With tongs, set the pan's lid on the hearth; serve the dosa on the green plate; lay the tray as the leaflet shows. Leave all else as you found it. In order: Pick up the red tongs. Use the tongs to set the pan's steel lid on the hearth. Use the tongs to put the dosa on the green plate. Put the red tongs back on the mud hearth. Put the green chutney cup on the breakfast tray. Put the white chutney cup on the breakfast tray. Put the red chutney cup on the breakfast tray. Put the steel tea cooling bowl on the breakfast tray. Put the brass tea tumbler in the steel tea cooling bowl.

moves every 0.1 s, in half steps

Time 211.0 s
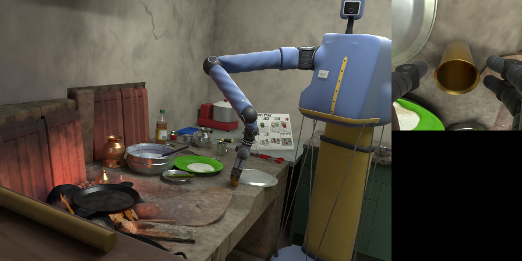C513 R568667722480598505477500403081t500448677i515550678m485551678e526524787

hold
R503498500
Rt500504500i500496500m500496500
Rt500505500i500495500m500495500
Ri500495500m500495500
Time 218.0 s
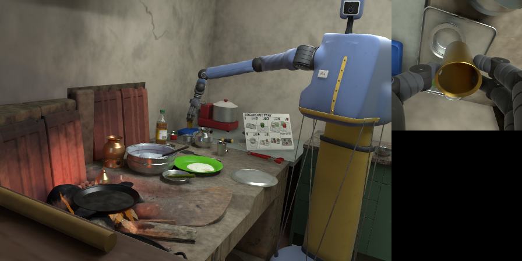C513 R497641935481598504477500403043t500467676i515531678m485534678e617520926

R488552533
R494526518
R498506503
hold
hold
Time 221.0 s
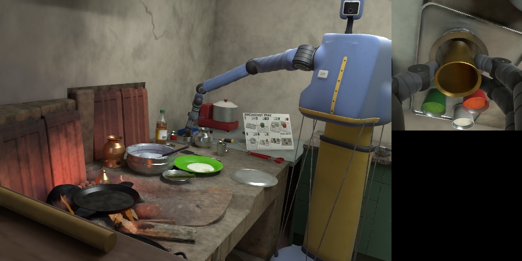C513 R496666940480598505477500403048t500464677i515534678m485536678e607525921

Rt500490500i500511500m500509500
Rm500507500
hold
hold
hold
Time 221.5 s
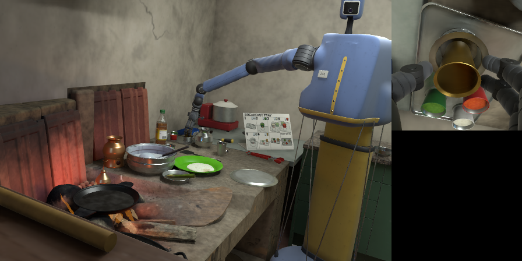C513 R496666941480598505477500403067t500455677i515544678m485544678e607525921

hold
hold
hold
R507494497
hold
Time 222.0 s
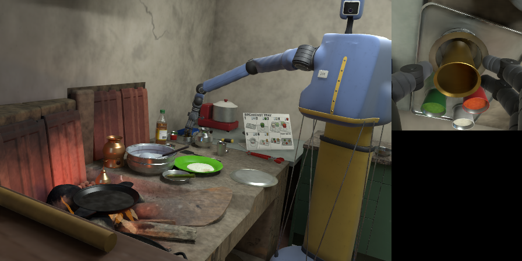C513 R496666940480598505477500403067t500455677i515544678m485544678e607525921

hold
hold
R506484499
R507466497
R511448495
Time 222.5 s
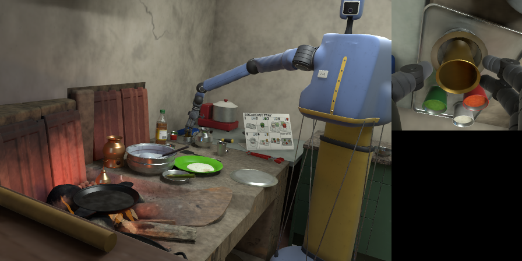C513 R496663941480598505477500403067t500455677i515544678m485544678e609524922

R512436494t500496500i500504500m500504500e523492509
R516424494t500487500i500512500m500513500
R517416493t500480500i500520500m500520500
R519410491t500476500i500525500m500525500e526484511
R521406491t500475500i500527500m500526500e526486511
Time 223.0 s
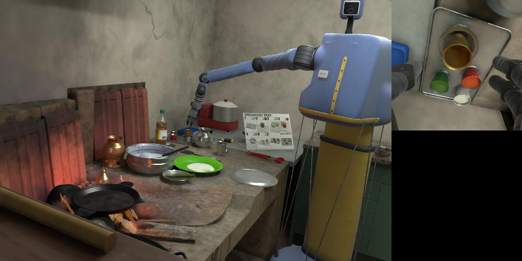C513 R500643940480598505477500403105t500436677i515563678m485563679e620520927

R520404492t500472499i500527499m500527499e525480510
R520402492i500518499e519480508
R520402492t500492500i500509500m500510499e520484507
R520406492t500497500i500503500
R517422493e502468504
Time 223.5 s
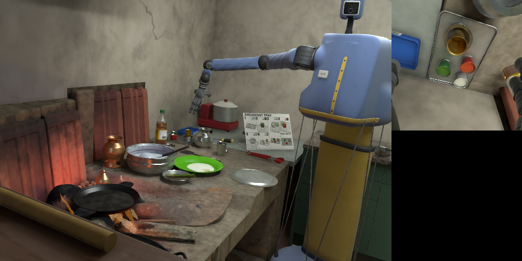C513 R505617938479598505477500403152t500409677i515590678m485590678e630515930

R512444494t500499500e499458502
R506470495e488470499
hold
R500498497
hold
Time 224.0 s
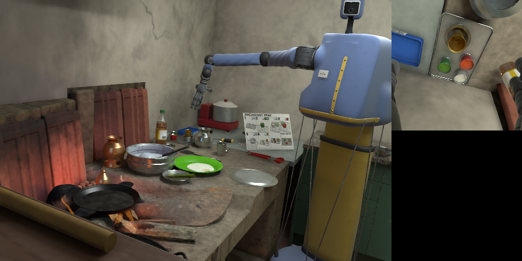C513 R507610938480598505477500403152t500408677i515590678m485590678e631509931

hold
hold
hold
hold
hold
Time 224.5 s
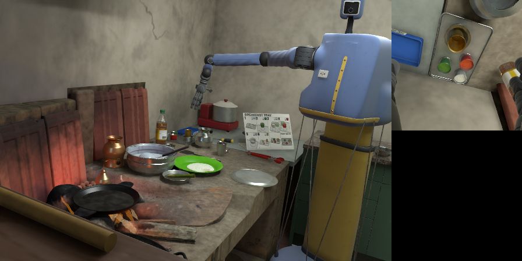C513 R507610938480598505477500403152t500408677i515590678m485590678e631509931

hold
hold
hold
hold
hold
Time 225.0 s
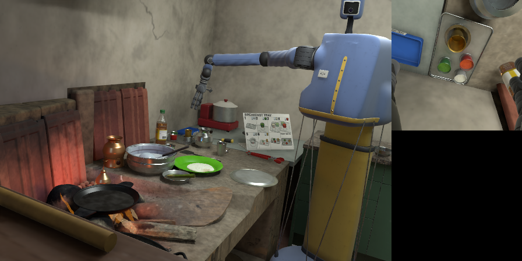C513 R507610938480598505477500403152t500408677i515590678m485590678e631509931

hold
hold
hold
hold
hold
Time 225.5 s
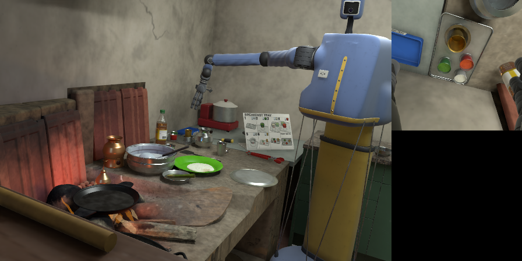C513 R507610938480598505477500403152t500408677i515590678m485590678e631509931

done
